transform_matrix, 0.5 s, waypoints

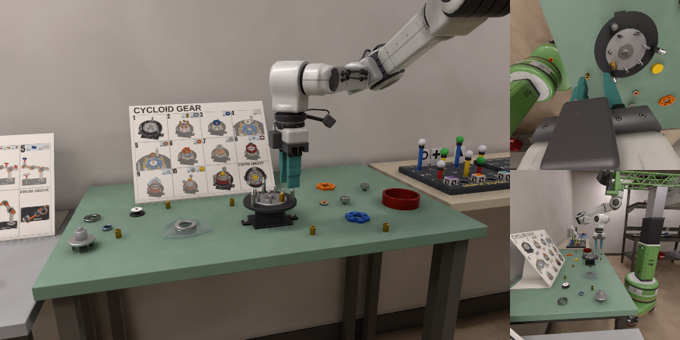R 518 276 129, 0 0 -100, 100 5 0, 32. Base. Camera -263 546 389, 93 -23 -28, -24 -97 -1
matrix: -0.048 0.999 0.001 0.518 0.999 0.048 -0.004 0.276 -0.004 0.001 -1.000 0.129; gripper: 0.032
base: 0.000 0.000 0.000

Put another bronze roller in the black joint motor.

matrix: -0.600 0.800 0.001 0.496 0.800 0.600 -0.001 0.245 -0.002 0.000 -1.000 0.080
